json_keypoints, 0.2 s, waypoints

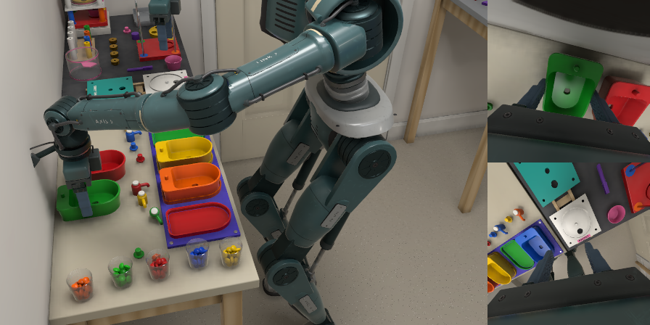R 355 -261 169, 0 -1 -100, -30 -95 1, 60. L 590 162 31, 0 -1 -100, 0 -100 1, 79. Base. Camera 456 1056 801, -18 -76 -63, -97 23 0
{"right": {"points": [355.4, -260.7, 288.7, 367.2, -223.3, 168.5, 343.3, -299.5, 168.9]}, "left": {"points": [590.3, 162.8, 151.2, 590.1, 112.4, 31.5, 590.3, 211.7, 30.9]}, "base": [0.0, 0.0, 0.000]}

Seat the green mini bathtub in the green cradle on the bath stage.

{"right": {"points": [355.5, -261.1, 288.7, 367.1, -223.3, 168.6, 343.6, -299.6, 168.8]}, "left": {"points": [588.8, 162.9, 153.2, 588.7, 117.5, 33.5, 589.6, 206.8, 32.9]}, "base": [0.5, 0.0, 0.000]}
